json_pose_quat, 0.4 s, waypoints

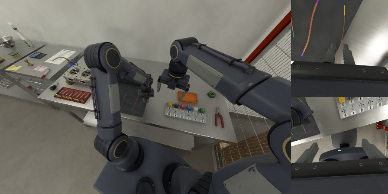R 374 49 1159, 0 0 -100, 0 -100 0, 110. L 441 214 900, 0 0 -100, 51 -86 0, 18. Camera 40 32 1546, 54 25 -80, 42 -91 0
{"right": {"position": [0.374, 0.049, 1.159], "rotation": [0.001, 1.000, 0.000, -0.001], "gripper": 0.110}, "left": {"position": [0.441, 0.214, 0.900], "rotation": [0.002, -0.964, -0.265, 0.000], "gripper": 0.018}}

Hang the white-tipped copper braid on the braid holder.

{"right": {"position": [0.374, 0.049, 1.160], "rotation": [0.000, 1.000, 0.000, 0.000]}, "left": {"position": [0.440, 0.210, 0.886], "rotation": [0.002, -0.977, -0.211, 0.001]}}
